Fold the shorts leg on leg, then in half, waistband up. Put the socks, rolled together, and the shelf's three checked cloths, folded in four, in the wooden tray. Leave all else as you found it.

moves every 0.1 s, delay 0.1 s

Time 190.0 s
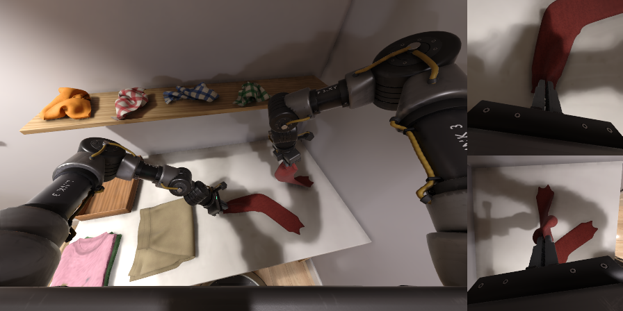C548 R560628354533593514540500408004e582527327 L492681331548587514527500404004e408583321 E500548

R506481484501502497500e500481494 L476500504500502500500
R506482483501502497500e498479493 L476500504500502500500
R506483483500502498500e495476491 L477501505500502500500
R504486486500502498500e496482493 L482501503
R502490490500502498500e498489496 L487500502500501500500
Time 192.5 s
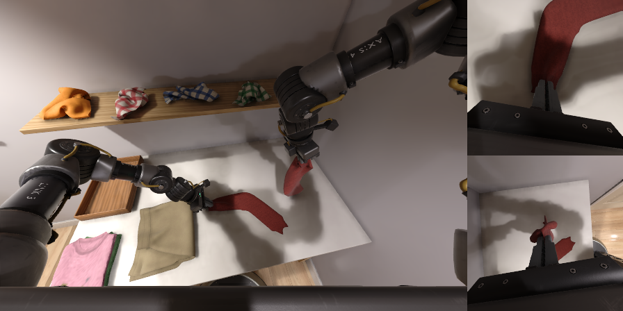C548 R563602338540591513531500405004e580499314 L476682334549587512523500403004e395580317 E500548

R499484489500503500500
R498485488
R498485486500502499500
R498486484500503499500
R498487482500503500500
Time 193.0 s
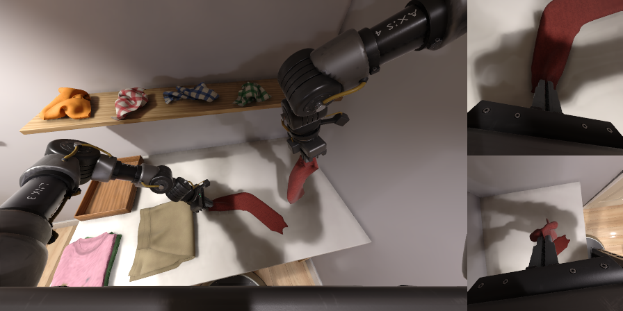C548 R562594331541591512527501404004e580492309 L476682334548587511523500403004e395580317 E500548

R498488481499503500500
R498489479499503500500
R498490479
R498493484500502500500e499490491
R498496489
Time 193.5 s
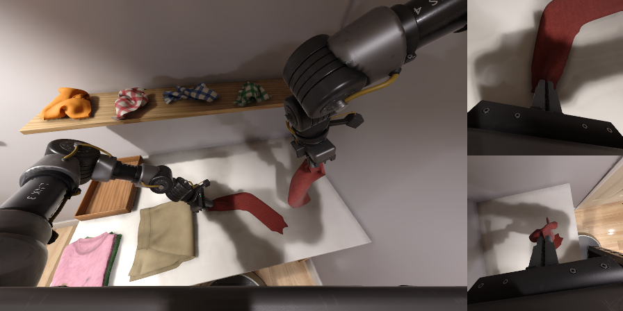C548 R560588321541591510523500403004e580487304 L476682334548587511523500403004e395580317 E500548

R499498494
hold
hold
hold
hold
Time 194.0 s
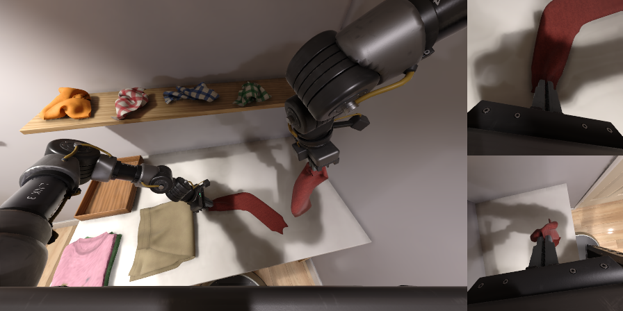C548 R560587319541591510522500402004e580486303 L476682334548587511523500403004e395580317 E500548

hold
hold
hold
hold
hold
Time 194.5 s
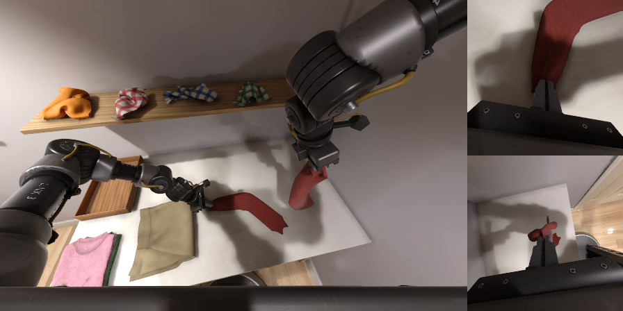C548 R560587319541591510522500402004e580486303 L476682334548587512523500403004e395580317 E500548

hold
hold
hold
hold
hold
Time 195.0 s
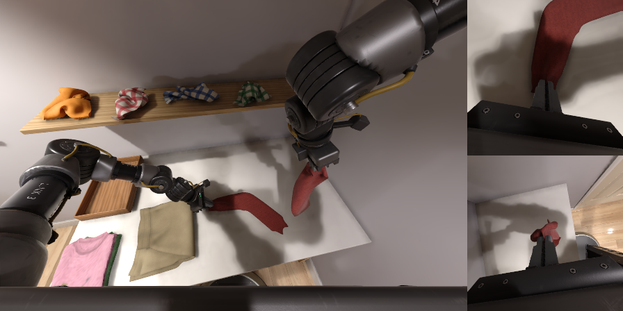C548 R560587319541591510522500402004e580486303 L476682334548587512523500403004e395580317 E500548

hold
hold
hold
hold
hold
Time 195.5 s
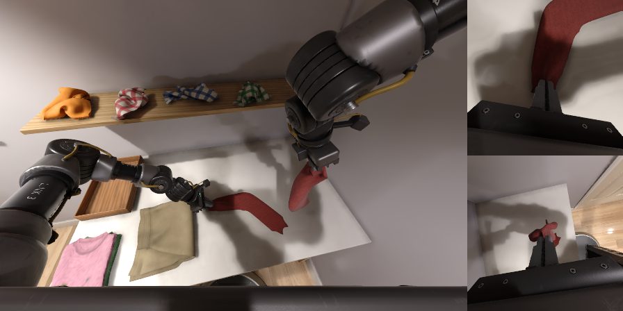C548 R560587319541591510522500402004e580486303 L476682334548587511523500403004e395580317 E500548

hold
hold
hold
hold
hold
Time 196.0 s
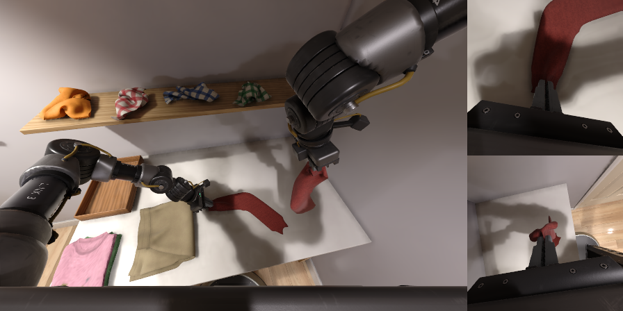C548 R560587319541591510522500402004e580486303 L476682334548587511523500403004e395580317 E500548

hold
hold
hold
hold
hold
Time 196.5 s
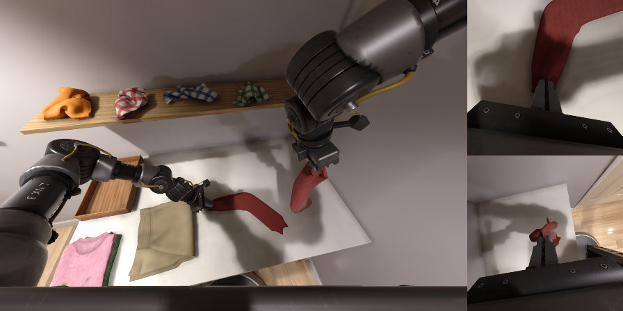C548 R560587319541591510522500402004e580486303 L476682334548587511523500403004e395580317 E500548

hold
hold
hold
hold
hold
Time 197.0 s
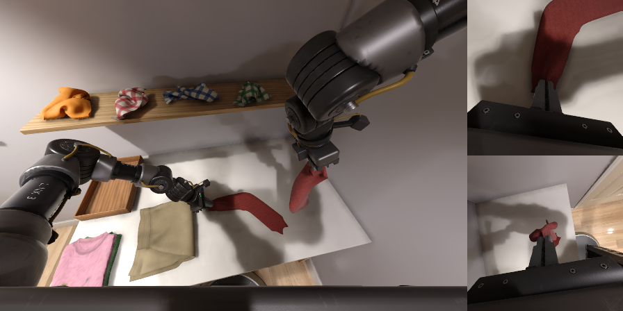C548 R560587319541591510522500402004e580486303 L476682334548587511523500403004e395580317 E500548

hold
hold
hold
hold
hold
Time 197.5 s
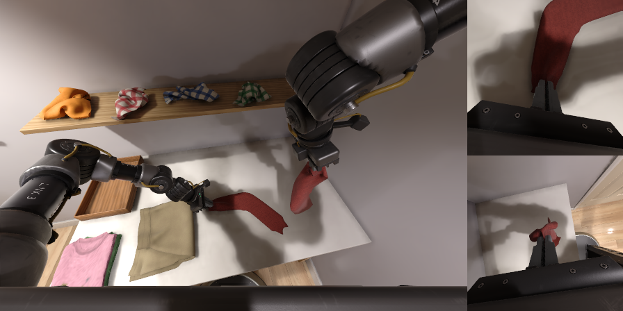C548 R560587319541591510522500402004e580486303 L476682334548587511523500403004e395580317 E500548

hold
hold
hold
hold
hold
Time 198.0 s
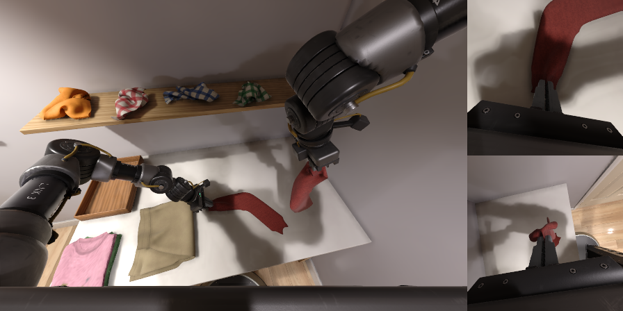C548 R560587319541591510522500402004e580486303 L476682334548587512523500403004e395580317 E500548

hold
hold
hold
hold
hold
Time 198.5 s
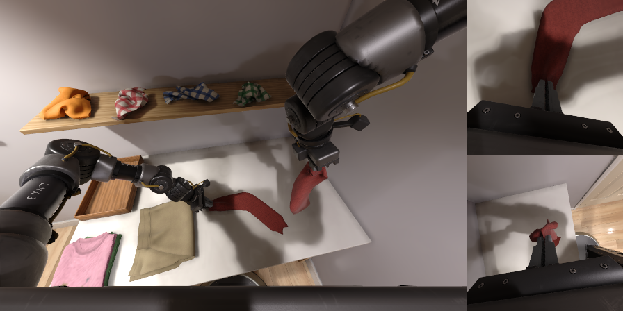C548 R560587319541591510522500402004e580486303 L476682334548587512523500403004e395580317 E500548

hold
hold
hold
hold
hold
hold
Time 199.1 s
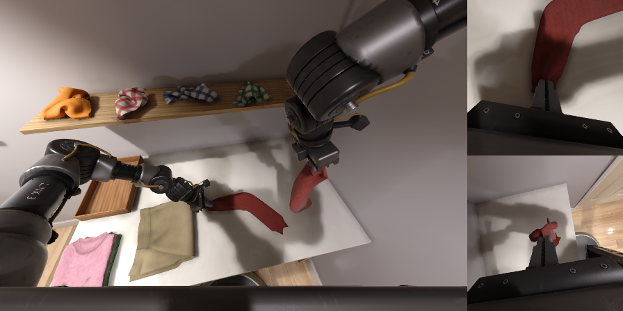C548 R560587319541591510522500402004e580486303 L476682334548587512523500403004e395580317 E500548

hold
hold
hold
hold
R499500501501503501500
R498500502501507501500
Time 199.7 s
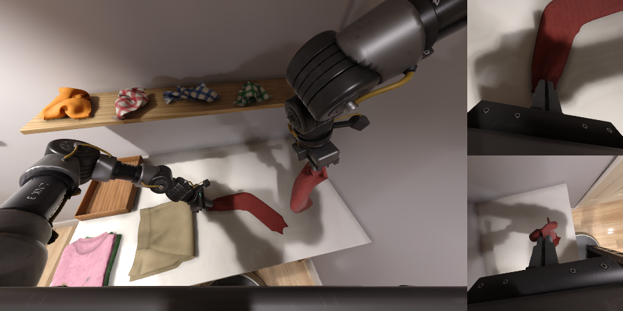C548 R560587319541591510522501402004e580486303 L476682334548587512523500403004e395580317 E500548

R497500504502510502500
R496501505503511502500
R496501505504512502500
R496501506504513502500
R496501506503513503500
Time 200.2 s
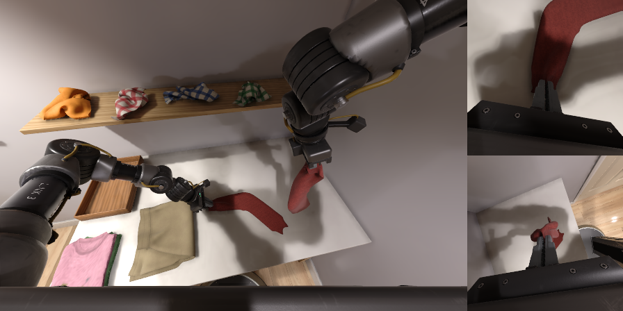C548 R558587321539592507502506400004e580488305 L476682334548587511523500403004e395580317 E500548

R496501505503512503500
R497501505504512502500
R496500505504513502500
R495500505503513503500
R496501506503512503500e501501501
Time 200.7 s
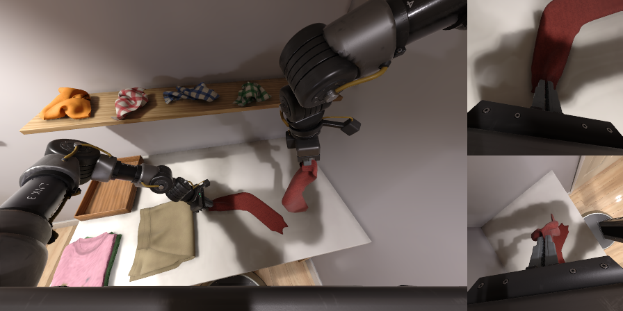C548 R556588324536593503478512403004e581490307 L476682334548587512523500403004e395580317 E500548

R496501506504513502500
R496501505504512502500
R495500505503512503500
R496501505503513503500
R496501506503513502500
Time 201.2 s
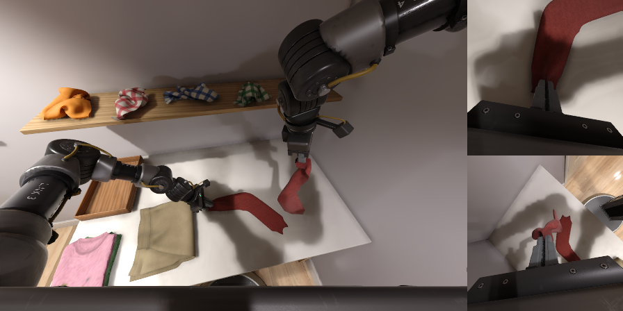C548 R554588327532595501456516412004e581491308 L476682334548587512523500403004e395580317 E500548

R496501506504512502500
R495501506504512503500
R495501505504512503500
R496500505503512502500
R497500505503512502500
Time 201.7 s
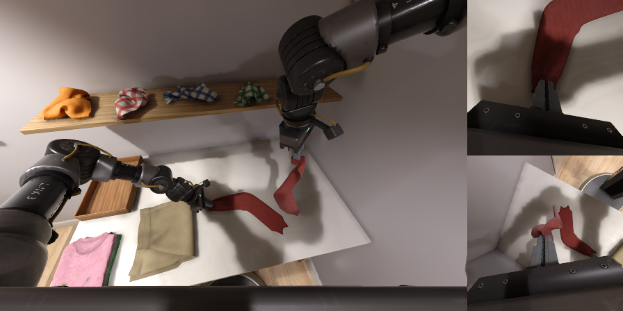C548 R551589330529596501438519424004e582493309 L476682334548587511523500403004e395580317 E500548

R497501505503510502500
R497501503502507502500
hold
R500499500
hold
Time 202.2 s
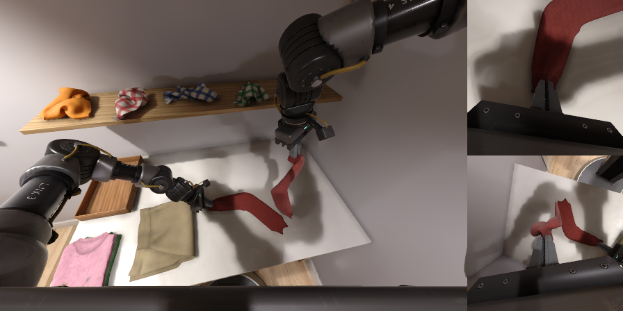C548 R550589332526597500427519435004e583494310 L476682334548587511523500403004e395580317 E500548

hold
R500500500
hold
hold
hold
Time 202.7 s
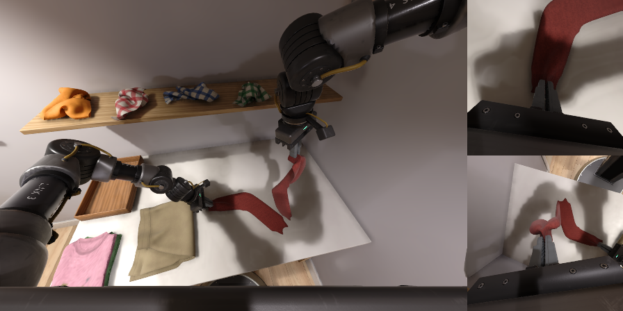C548 R550589332526597500427519435004e583494310 L476682334548587511523500403004e395580317 E500548

hold
hold
hold
hold
hold
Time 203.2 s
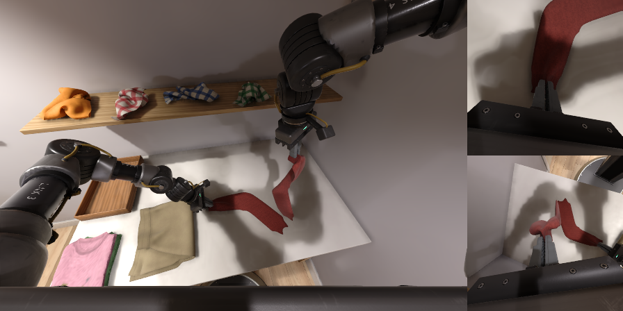C548 R550589332526597500427519435004e583494310 L476682334548587511523500403004e395580317 E500548

hold
hold
hold
hold
hold
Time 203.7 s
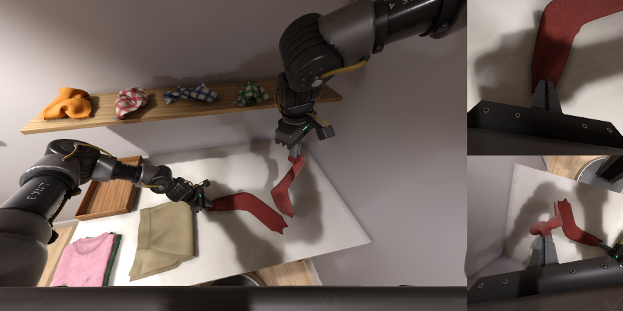C548 R550589332526597500427519435004e583494310 L476682334548587511523500403004e395580317 E500548

hold
hold
R501500500500501500500
R506500499501503500500
R513500497502504500500e512498495
R520501496502506501500e519499493
